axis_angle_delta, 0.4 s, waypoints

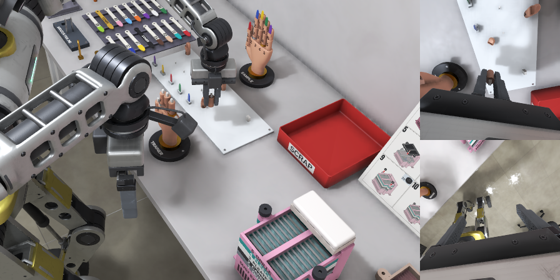R 296 -274 1157, 0 0 -100, 0 -100 0, 110. L 489 207 887, 1 0 -100, 100 1 1, 16. Base. Camera 334 -767 1758, 11 68 -72, 99 -10 6

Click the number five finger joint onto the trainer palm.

right position: 0.0 0.0 0.0
left position: -2.2 -2.5 3.0; rotation: 0.00 0.00 -1.00 36.6; gripper: 0.0
base: 0.0 0.0 0.0
